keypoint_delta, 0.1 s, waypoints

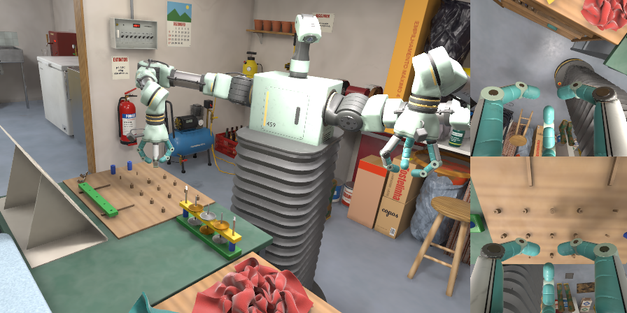R -241 472 1084, 0 100 0, -23 0 97, 31, tips 0 -23 132, 21 12 133, -20 12 132. L 423 291 727, 0 100 0, -99 0 -11, 31, tips 0 23 132, 20 -12 133, -20 -12 133. Base. Camera 1410, 3 36 93, 100 -8 0

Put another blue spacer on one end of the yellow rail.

R429530584500500497498500506t500499500i500500500m500500500 L501500499494500501503501502t500500500i500500500m500500500 B500501500
